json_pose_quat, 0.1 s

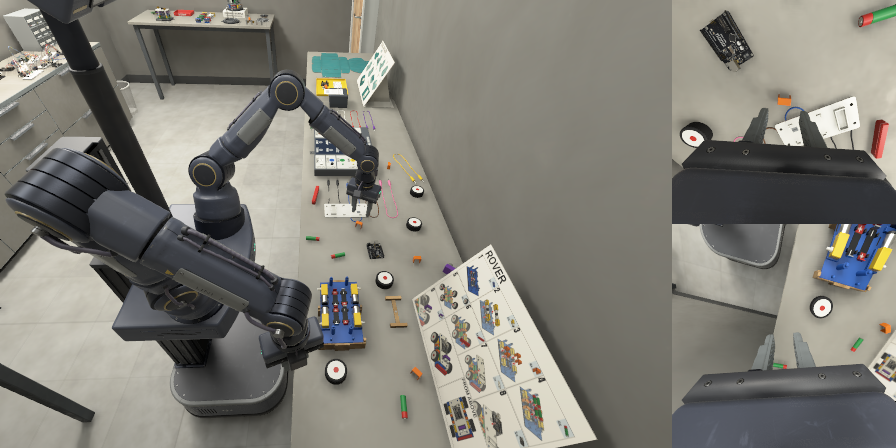R 333 -357 191, 0 0 -100, 95 32 0, 26. L 547 214 84, 0 0 -100, -88 47 0, 44. Base. Camera 379 -607 853, 7 70 -71, 100 -5 4
{"right": {"position": [0.333, -0.357, 0.191], "rotation": [0.001, -0.582, -0.813, -0.002], "gripper": 0.026}, "left": {"position": [0.547, 0.214, 0.084], "rotation": [0.001, -0.512, 0.859, -0.001], "gripper": 0.044}, "base": [0.000, 0.000, 0.000]}

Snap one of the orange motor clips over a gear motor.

{"right": {"position": [0.333, -0.358, 0.190]}, "left": {"position": [0.547, 0.214, 0.081]}}
